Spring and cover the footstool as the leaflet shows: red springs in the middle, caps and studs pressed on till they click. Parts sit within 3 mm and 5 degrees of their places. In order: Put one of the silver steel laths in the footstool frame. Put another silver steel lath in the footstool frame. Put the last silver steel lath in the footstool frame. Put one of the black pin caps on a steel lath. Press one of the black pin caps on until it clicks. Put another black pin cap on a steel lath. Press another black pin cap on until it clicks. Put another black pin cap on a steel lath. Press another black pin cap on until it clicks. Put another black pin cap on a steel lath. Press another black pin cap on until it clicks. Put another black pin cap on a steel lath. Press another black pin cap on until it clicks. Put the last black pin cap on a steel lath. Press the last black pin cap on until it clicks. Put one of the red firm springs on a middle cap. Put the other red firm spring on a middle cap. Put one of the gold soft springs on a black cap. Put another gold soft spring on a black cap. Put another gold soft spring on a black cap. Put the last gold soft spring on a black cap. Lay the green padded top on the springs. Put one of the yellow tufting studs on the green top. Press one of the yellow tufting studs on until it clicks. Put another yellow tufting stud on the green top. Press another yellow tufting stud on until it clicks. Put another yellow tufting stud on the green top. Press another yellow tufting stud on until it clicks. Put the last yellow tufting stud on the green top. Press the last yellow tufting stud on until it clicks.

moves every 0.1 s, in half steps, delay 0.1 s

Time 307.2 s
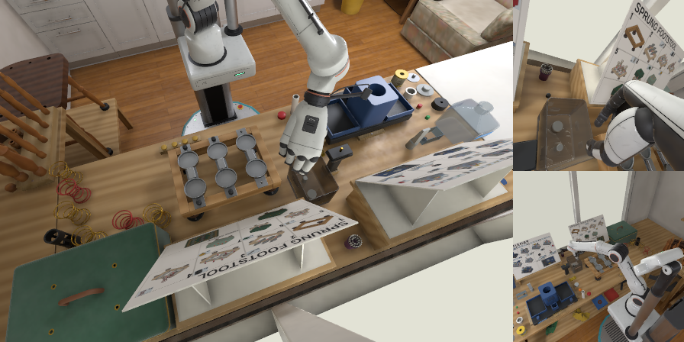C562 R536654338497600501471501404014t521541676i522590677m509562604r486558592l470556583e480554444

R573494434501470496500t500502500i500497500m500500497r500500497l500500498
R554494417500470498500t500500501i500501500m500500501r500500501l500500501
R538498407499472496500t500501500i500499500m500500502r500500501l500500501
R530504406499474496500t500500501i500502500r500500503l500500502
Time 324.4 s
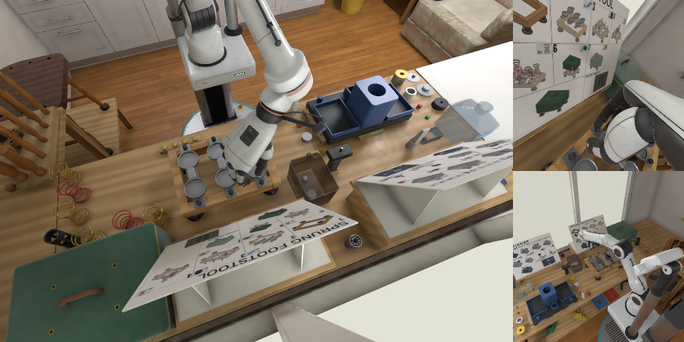C562 R495646324501600500425500434008t522545676i522586678m509562604r486557593l470556584e469553437

Rt499500500i499502500m500500502r500500502l500500502
Rr500500501l500500501
hold
Rt500500501 B500504500
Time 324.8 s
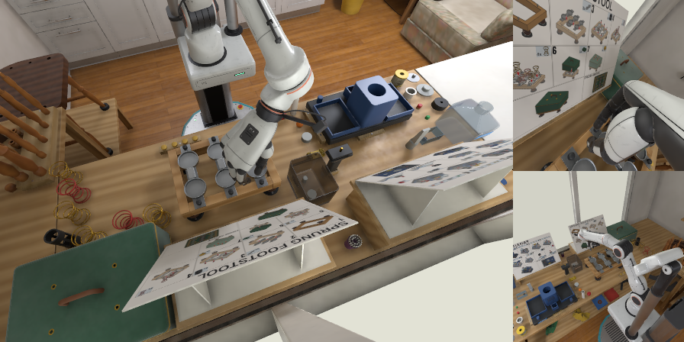C562 R495646324500600500425500434006t521546676i522585677m509562605r486557594l470556584e469553438

B500511500
B500520500
B500528500
B500535500
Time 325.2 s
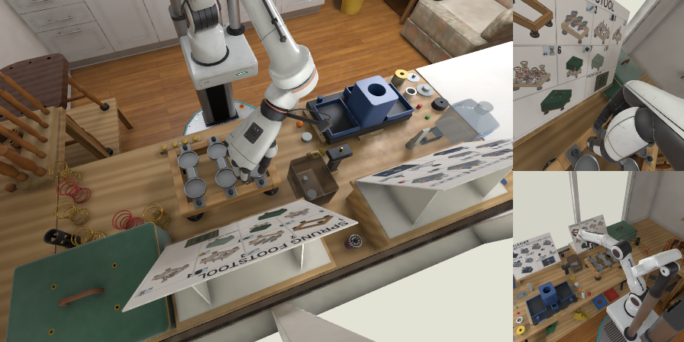C562 R497646325501600500425501434007t521546677i522586678m509562605r486557594l470556584e473553439

B500541500
B501548500
B501553500
B500558501
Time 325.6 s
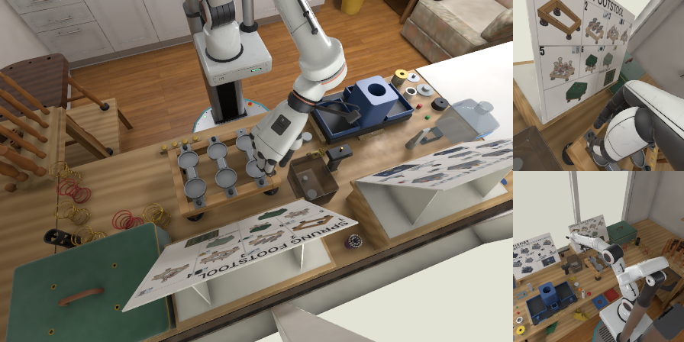C562 R516646331501600500425501434007t521546677i522586678m509562605r486557594l470556584e490553445

B500562501
B500566500
B500569500
B500570500
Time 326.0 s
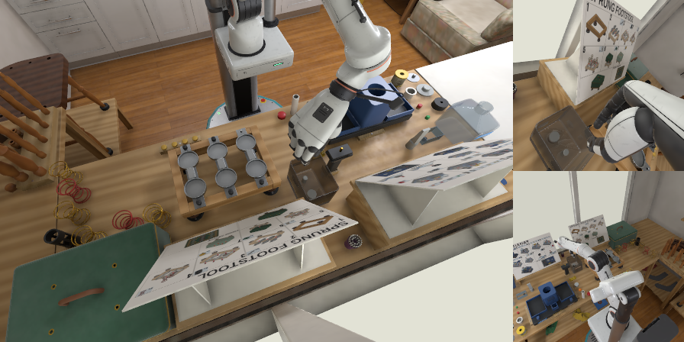C562 R542646340501600500425501433007t521546677i522586678m509562605r486557594l470556584e516553453

B501570500
B501569500
B500569501
B500566501
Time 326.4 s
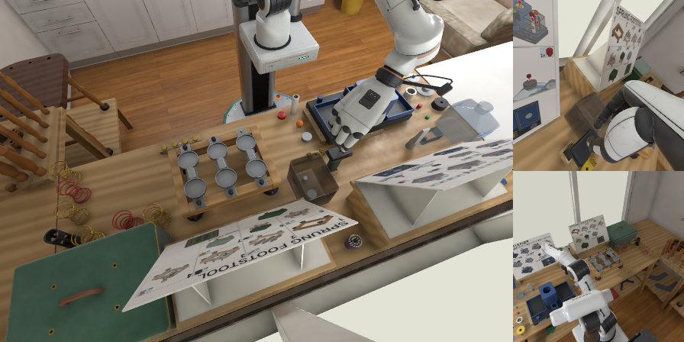C562 R571646350500600500425500433007t521546677i522586678m509562605r486557594l470556584e546553463

B500562500
B500559500
B500555500
B501550500
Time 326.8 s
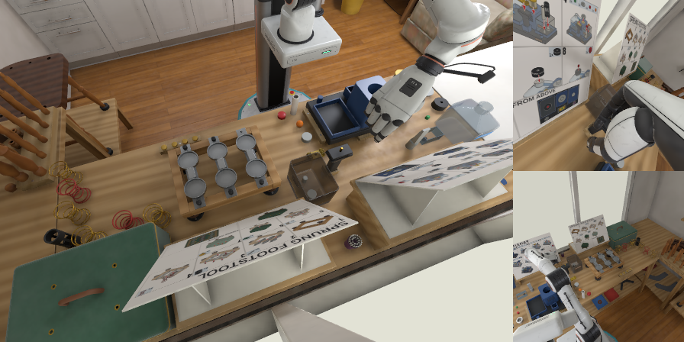C562 R598646359500600500425500433007t521546677i522586678m509562605r486557594l470556584e572553472

B501542500
B500535500
B500528500
B500521500
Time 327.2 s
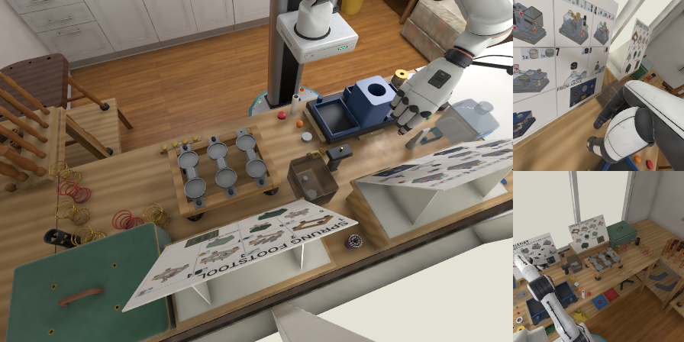C562 R615646364500600500425500433007t521546677i522586678m509562605r486557594l470556584e590553478

B500513500
hold
hold
hold
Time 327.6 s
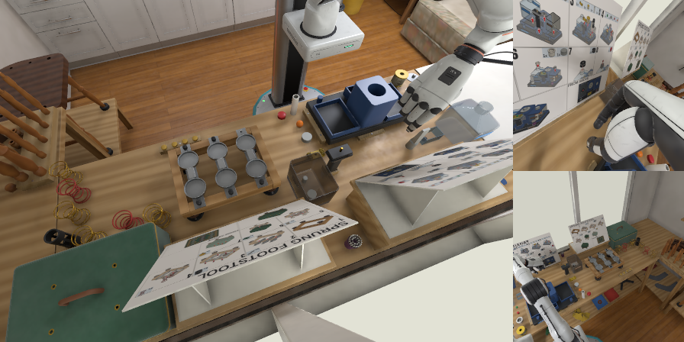C562 R622646367500600500425500433007t521546677i522586678m509562605r486557594l470556584e596553480

R511502508500484500500t500506500i500497501
R524506513500468500500
R525508517498464500500t500506500i501495500
R526508515498462500500t500503499
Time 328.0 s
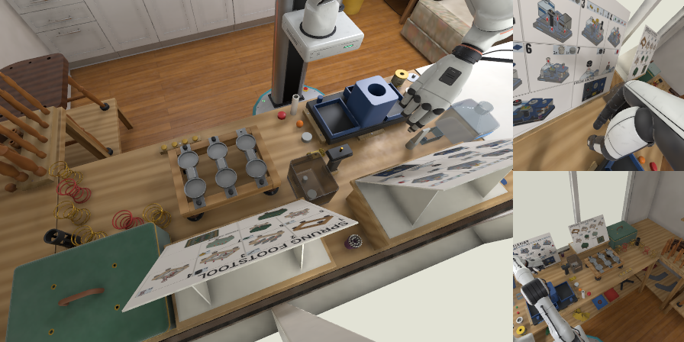C562 R625647368500600500434500425002t521550677i522585679m509562605r486557594l470556584e595551483

R526508515498462500500t501504499i501495499m500500497r500500497l501500498
R526506515498462500500t500501500i500499500m499500500r500500499l501500500
R526506515498462498500t500503499i500497499m500500498r500500498l500500499
R526508515498462498500m500500497r500501497l500501497
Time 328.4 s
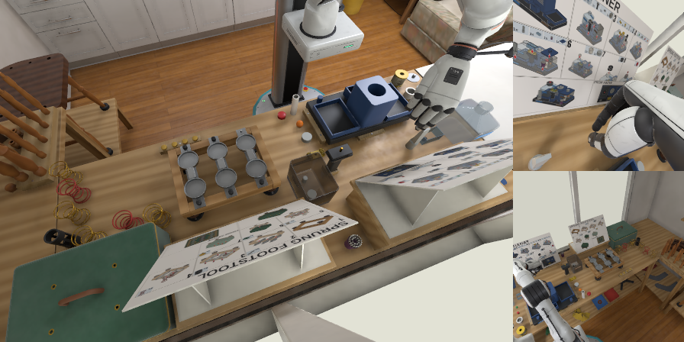C562 R630649371499600499458499409000t522555676i523580678m509562604r486557593l470556583e593548488

R526508515498462498500t500501500i500499500m500500501r500500501l500500501
R525508517500462498500t500501500i500499500m500500499r500500499l501500500
R526506515500462498500m500500498r500500498l500500498
R524506515498464498500t500497501i500501501m500500502r500500502l500500502
